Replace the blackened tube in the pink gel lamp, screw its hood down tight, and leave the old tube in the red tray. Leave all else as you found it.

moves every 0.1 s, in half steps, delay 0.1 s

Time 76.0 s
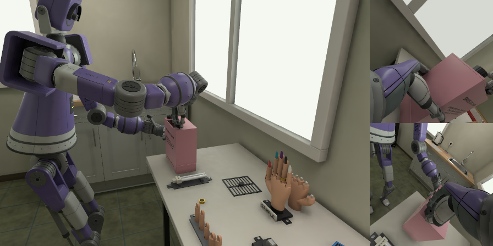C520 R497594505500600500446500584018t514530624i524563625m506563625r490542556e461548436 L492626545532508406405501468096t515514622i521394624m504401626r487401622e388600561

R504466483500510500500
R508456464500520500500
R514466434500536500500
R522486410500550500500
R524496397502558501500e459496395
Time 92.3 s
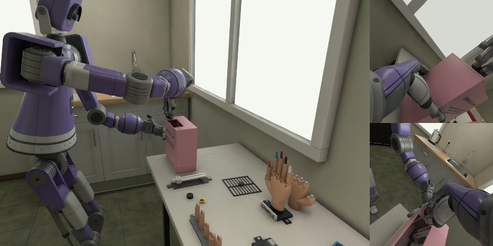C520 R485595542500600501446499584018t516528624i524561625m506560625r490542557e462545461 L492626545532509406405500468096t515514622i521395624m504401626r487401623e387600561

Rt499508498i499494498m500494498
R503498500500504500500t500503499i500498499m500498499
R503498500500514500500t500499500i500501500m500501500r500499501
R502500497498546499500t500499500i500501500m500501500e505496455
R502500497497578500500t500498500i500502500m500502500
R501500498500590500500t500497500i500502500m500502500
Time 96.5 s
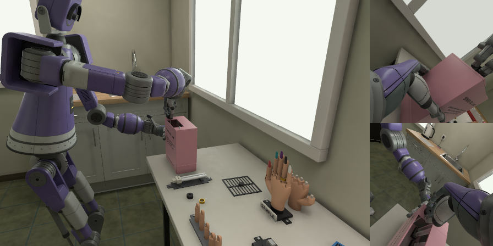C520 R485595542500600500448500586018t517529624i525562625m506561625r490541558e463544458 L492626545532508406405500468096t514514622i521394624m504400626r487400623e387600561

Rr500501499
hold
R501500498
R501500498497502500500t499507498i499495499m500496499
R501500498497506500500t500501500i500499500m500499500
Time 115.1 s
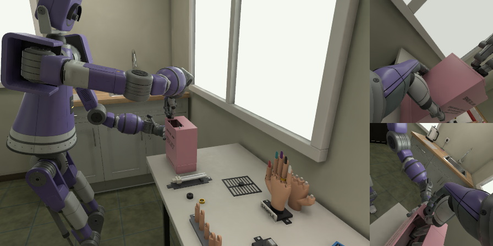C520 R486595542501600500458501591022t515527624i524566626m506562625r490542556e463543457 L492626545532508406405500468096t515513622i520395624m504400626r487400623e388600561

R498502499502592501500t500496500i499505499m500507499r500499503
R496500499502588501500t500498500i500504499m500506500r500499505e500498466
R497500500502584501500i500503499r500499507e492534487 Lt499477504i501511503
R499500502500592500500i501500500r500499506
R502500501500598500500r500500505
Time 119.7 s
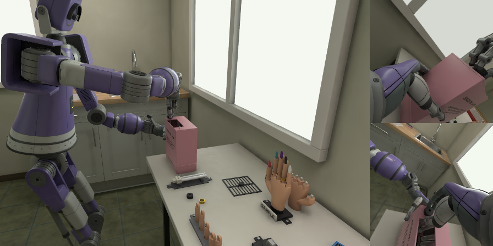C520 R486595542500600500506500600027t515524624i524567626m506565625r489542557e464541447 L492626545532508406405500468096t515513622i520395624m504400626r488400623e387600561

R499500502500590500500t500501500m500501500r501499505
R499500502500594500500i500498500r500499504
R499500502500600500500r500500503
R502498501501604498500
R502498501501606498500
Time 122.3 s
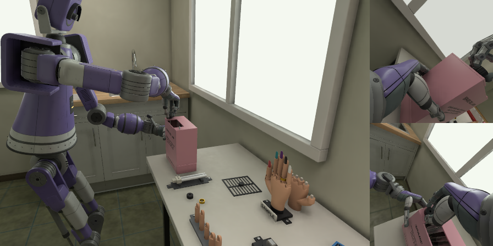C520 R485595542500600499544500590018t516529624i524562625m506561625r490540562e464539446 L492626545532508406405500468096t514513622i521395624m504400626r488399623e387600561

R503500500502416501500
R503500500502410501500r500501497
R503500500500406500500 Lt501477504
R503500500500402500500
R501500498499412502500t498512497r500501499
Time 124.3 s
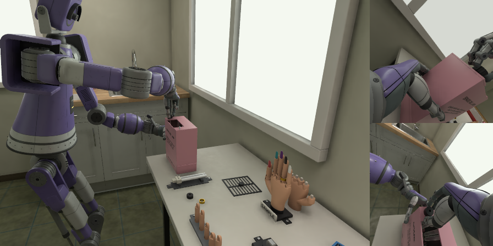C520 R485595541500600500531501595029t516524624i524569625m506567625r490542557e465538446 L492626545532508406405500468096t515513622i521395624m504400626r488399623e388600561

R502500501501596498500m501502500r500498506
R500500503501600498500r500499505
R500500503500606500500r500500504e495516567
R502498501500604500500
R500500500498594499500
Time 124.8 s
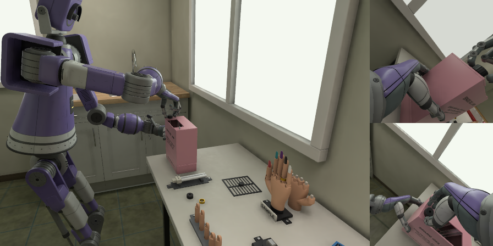C520 R485594542500600501592500538031t515524624i524569626m507569625r490540565e464544454 L492626545532508406405500468096t515513622i521395624m504400626r488399623e387600561

R498502499498558499500r500500501
hold
hold
hold
hold
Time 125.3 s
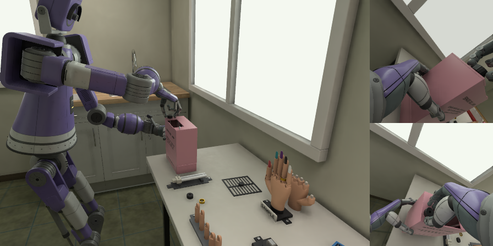C520 R485595542500600500600500505031t515524624i524569626m507569625r490540566e462546464 L492626545532508406405500468096t515513622i521395624m504400626r488399623e387600561

R500500500499498502500t500501500i500498500m500499500
R500500500500496500500t500505500i500495500m500495500
R500500500500496500500i500495500
R500500500500494500500t500501500i500494500m500495500
R500500500500494500500t500499500i500494500m500495500
R501500498500486500500i500494500m500495500
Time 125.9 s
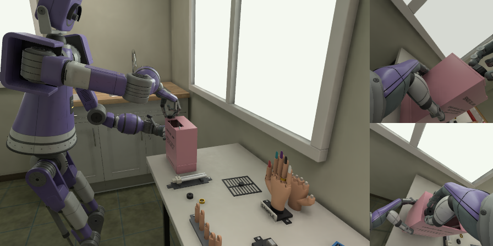C520 R485595542500600500600500508023t515527625i524564626m507564625r490540566e462546463 L492626545532508406405500468096t515513622i521395624m504400626r488399623e387600561

R500500500500452500500i500499500m500495500e509486460
R500502500499416502500t500504499i499498499m500499499
R498500499499398502500t500511498i499495499m500498499r500500498
R498500499502394501500t500516496i499492498m500497498r500500497e505482433
R500500500502402501500t500516496i499491497m499495498
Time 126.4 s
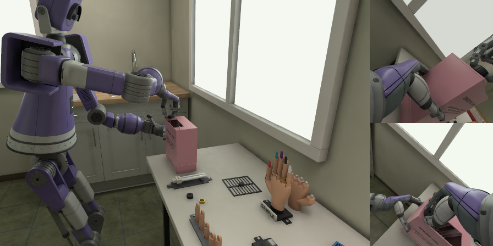C520 R485595542500600499583501556020t516526624i524562626m507561625r490540566e464543452 L492626545532508406405500468096t515513622i521395624m504400626r488399623e387600561

R501500498502410501500t500514496r500500497e505472472
R501500498502416501500r500500497
R503500500502418501500i498491497 Lt499477504
R503500500500418500500i498490497m500494498r500500497
R503500500500412500500
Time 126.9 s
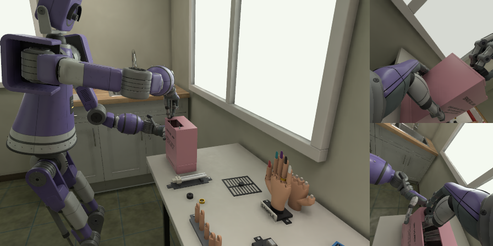C520 R485595542500600500517500599018t515528624i524562626m506561625r490541561e464539446 L492626545532508406405500468096t514513622i521395624m504400626r488399623e387600561

R503500500500408500500
R503500500499400502500r500501497
R501500498499398502500
R501500498499422502500
R500498497500460500500t499512497r500501499
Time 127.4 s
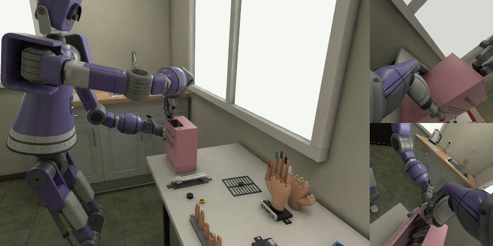C520 R485595542500600500439500579018t516529624i525562626m506561625r490541557e463542464 L492626545532508406405500468096t514513622i521395624m504400626r488399623e387600561

R501496496
R502494497
hold
hold
hold
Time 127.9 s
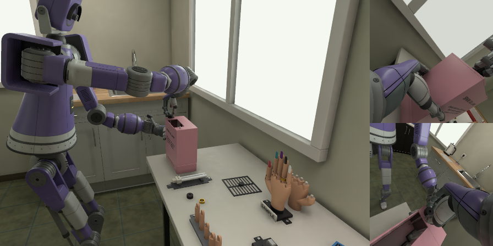C520 R485594542500600501426500567018t515529624i525562626m506561625r490542556e461541471 L492626545532508406405500468096t515513622i521395624m504400626r488400623e387600561

R501498498499502502500t500508498i498492498m500495498r500501500
R501502498499504502500t500502499i499498499m500499499r500501500
R501502498497508500500t500499500i500501500m500501500r500499500
R501502498498516499500t500499500i500501500m500501500r500499500e507498476
R501502498498546499500t500498500i500501500m500501500
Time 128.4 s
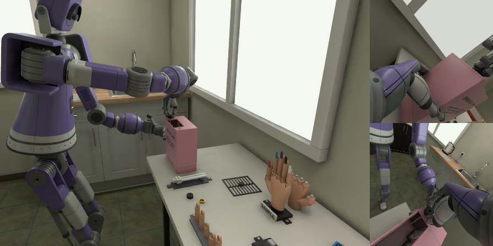C520 R485594542500600500428500570021t515528624i525564626m506563626r490542556e461541470 L492626545532509406405500468096t514513622i521395624m504400626r488400623e387600561

R501502498500578500500t500497500i500502500m500502500
R500500497502594501500t500495500i499506499m500507500r500500502e511498400
R498498499502598501500t500497500i499506498r500499505
R497498500502590501500t500499501i499504499m500504500r500498506
R497502500502584501500i499500500r500498506e503482461
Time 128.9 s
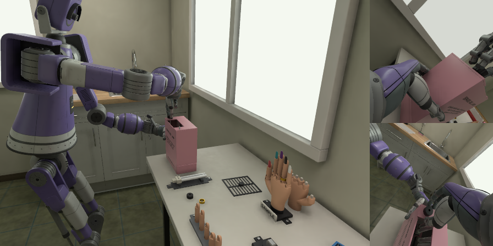C520 R486595541501600499491501600032t515523624i524571625m506570626r490541559e464540451 L492626545532509406405500468096t514513622i521395624m504400626r488399623e387600561

R497500500502586501500t500501500i500498500r500499505e496516478
R499500502502592501500e493536495
R502500501500600500500
R502498501500602500500r500500501
R502498501500600500500
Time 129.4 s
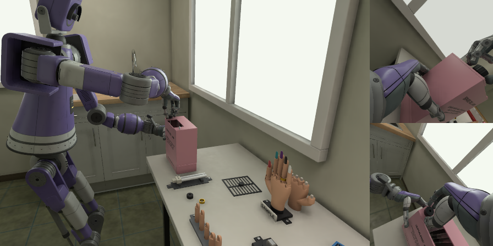C520 R485595541500600500566500576031t515524624i524569625m506570626r490540565e464543446 L492626545532508406405500468096t514513622i521395624m504400626r488399623e387600561

R502500501500602500500
R500500500498580499500 Lt500477504i500511503r499503500
R497502500498542499500
hold
R501500498 Lr500504501
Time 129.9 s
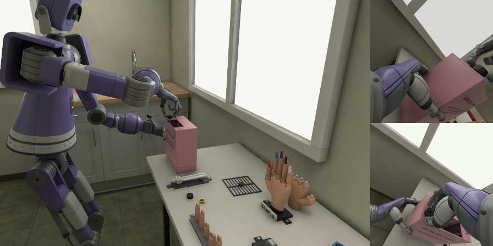C520 R485595542500600501598500522031t515524624i524569625m506570626r490540566e462548459 L492626545532508406405500468096t514513622i521395624m504400626r487399622e387600561

hold
Rt500505500i500496500m500494499
R500500500500498500500
R500500500500496500500i500496500m500494500e502492497
R501500498500494500500t500499500i500496500m500495500
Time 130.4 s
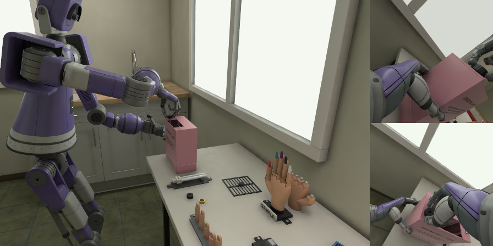C520 R485594542500600500597500523024t515527625i524566625m506565625r490540566e462548460 L492626545532508406405500468096t514513622i521395624m504400626r487399623e387600561

R501500498500494500500i500496500m500496500
R500502500499492502500i500496500m500495500
R500502500499472502500i500496500m500495500
R500502500500438500500t500505499i499499500m500499499
R498502499500414500500t501513498i499497499m500497498r500501498e506484439
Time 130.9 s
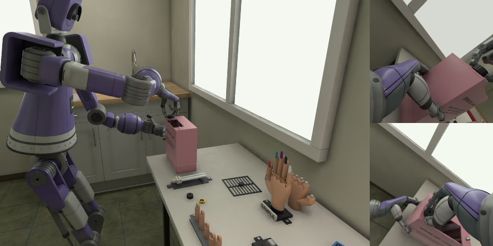C520 R486595542500600500592500539021t515525625i524561626m506559626r490540566e463546457 L492626545532508406405500468096t514513622i521395624m504400626r487399623e387600561

R498500499500406500500t501519495i499494498m500495497r500500497
R500500500502406501500i499491497m500493497
R499500502502404501500t501517495i498489497m500491497r500500497
R500500500500408500500i498489496r500500497e505480496
R500500500500410500500
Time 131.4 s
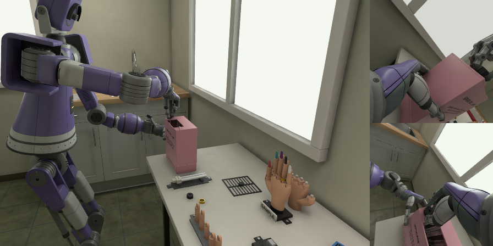C520 R485595542500600500533500594018t515529624i524563626m506559625r490540562e464542445 L492626545532508406405500468096t514513622i521395624m504400626r487399623e387600561

R500500500500412500500r500500497
R501500498500406500500
R501500498500404500500
R501500498500402500500t499516495r500501498
R500500497500412500500
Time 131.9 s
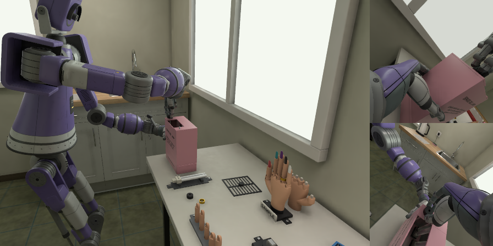C520 R486595542500600500454500589017t516529624i524563625m506559625r490540558e463543456 L492626545532508406405500468096t514513622i521395624m504400626r487399623e387600561

R500498497498448499500
R500496497497482500500r500501499
hold
R502496497
R501496498498500499500r500501499
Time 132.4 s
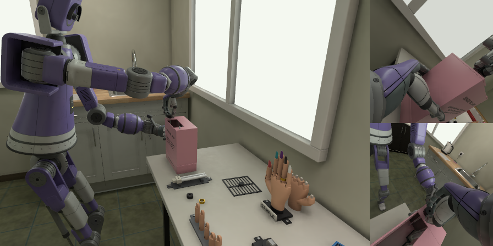C520 R485594542499600501429499570017t515529624i524563625m506559626r490542556e461542470 L492626545532508406405500468096t514513622i521395624m504400626r487399623e387600561

hold
hold
R501492498 Lt501480504i500510503m500513500
R500480497 Lt500491502i500505501m500506500r500502500
R493464493498508499500e512480469 Lt500501500i500501500m500499500r500499500
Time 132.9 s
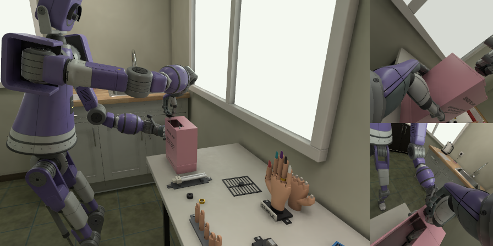C520 R485593542500600500429499570017t515529624i524563625m506559626r490543556e462542470 L492626545532508406405500468096t514513622i521394624m504400626r487399623e387600561

R480456486500518500500e515480440 Li500499499
R462468474500536500500 Lt500501500i500498499m500498500r500498500
R448484463500550500500 L498500503t501500500i500497498m500498500r500498500
R439496458500556500500 L490500525t500501500i500496498m500496500r500496499
R439494458502556501500 L480494549502500501500t500508495i500490494m500490496r500490496
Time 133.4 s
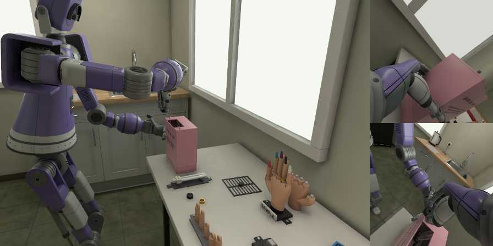C520 R477585536501600500451501587017t514529624i524562625m506559625r490543556e464539451 L491626546532508406405500468096t515517621i521392622m504397626r487397622e387600561

R439498462500556503500 L461474556514498505500t500506497i500492496
R439508462500556503500 L445450547526498508500t501502498i500496498r500493497
R448538466500550503500e485502441 L438424522537500514500i500501501
R459572471500544503500 L444402500545502517500i500503502
R482600487500526503500 L469390481547502516500t500499500e452456589
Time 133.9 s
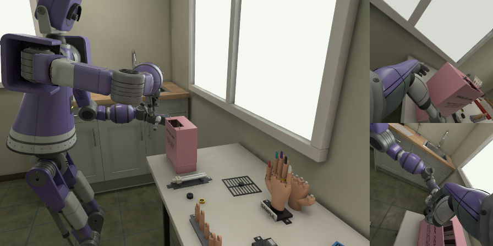C520 R463590526500600500497500600017t514529624i524562625m506559625r490543556e462538429 L479615557531530410406500467096t515520619i521385619m504387622r487387618e372598573

R501618498500512500500 L493382471550502516500e504460574
R515626503 L518388464549502517500e562472548
R517626504 L537402455549500517500
R517624504 L552434439544498514500
R514626505 L565468421538498512500
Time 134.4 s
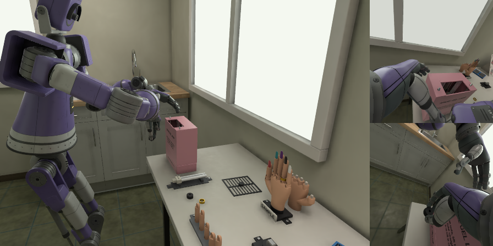C520 R464621526500600500506500600017t514529624i524562625m506559625r490543556e458552429 L481590548523570433405500468096t515519619i521387620m504387622r487386618e377589589

R514616505 L572494411532500510500
R512600504e487540532 L569508412528500510500
R509572501 L553526427520500507500
R504548501 L536542445512500504500
R500532500 L520550465
